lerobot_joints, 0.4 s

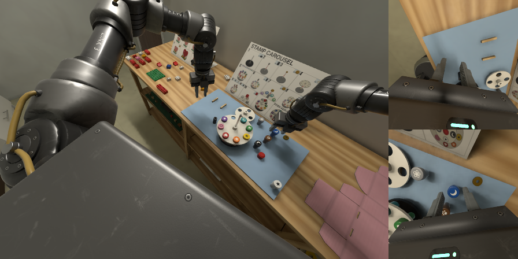R joints 101 9 -126 80 -52 7 -32, 628 -117 66, 19 5 -98, 26 -96 0, 45. L joints 110 30 -125 89 -66 17 12, 580 296 134, 0 0 -100, 70 -71 0, 34. Torso joints 674. Camera 110 39 598, 47 30 -83, 54 -84 0
{"right_j1.pos": 101.2, "right_j2.pos": 9.2, "right_j3.pos": -126.0, "right_j4.pos": 80.1, "right_j5.pos": -51.7, "right_j6.pos": 6.9, "right_j7.pos": -31.9, "right_grip.pos": 41, "left_j1.pos": 109.8, "left_j2.pos": 30.3, "left_j3.pos": -124.6, "left_j4.pos": 88.7, "left_j5.pos": -65.9, "left_j6.pos": 17.4, "left_j7.pos": 11.7, "left_grip.pos": 30, "t1.pos": 673.9}

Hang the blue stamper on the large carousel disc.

{"right_j1.pos": 99.6, "right_j2.pos": 9.1, "right_j3.pos": -125.8, "right_j4.pos": 79.2, "right_j5.pos": -51.6, "right_j6.pos": 6.0, "right_j7.pos": -32.6, "right_grip.pos": 41, "left_j1.pos": 109.7, "left_j2.pos": 30.3, "left_j3.pos": -124.6, "left_j4.pos": 88.7, "left_j5.pos": -65.9, "left_j6.pos": 17.4, "left_j7.pos": 11.7, "left_grip.pos": 30, "t1.pos": 674.0}
